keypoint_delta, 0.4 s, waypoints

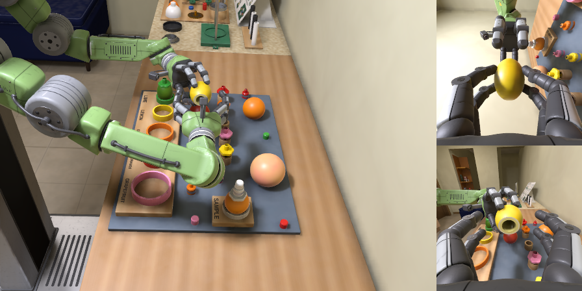R -11 542 805, -5 0 100, 100 0 5, 90, tips 19 -53 147, 18 52 146, -18 54 147, -18 -53 147. L -16 542 843, 52 0 -86, 0 100 0, 39, tips 19 28 146, 18 -27 146, -18 -27 146, -18 27 146. Base. Camera 1604, 4 65 76, 100 -6 0

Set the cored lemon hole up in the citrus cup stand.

R499501522511499500488499500t500504500i500492500m500493500r500507500 L500499500500486500500516500t500489497i500518495m500517495r500481494 B501500500
